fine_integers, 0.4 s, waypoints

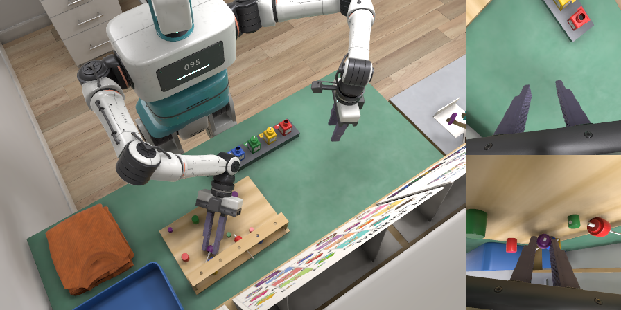R 528 -185 34, 59 -59 -55, 77 62 16, 23. L 455 293 196, 0 0 -100, -88 48 0, 45. Base. Camera 836 -251 1178, -42 22 -88, 51 86 -3
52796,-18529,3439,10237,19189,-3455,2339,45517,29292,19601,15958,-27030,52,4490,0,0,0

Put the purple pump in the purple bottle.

46796,-13344,8297,9808,22990,-4127,0,45505,29299,19599,15957,-27031,51,4490,-15,0,0
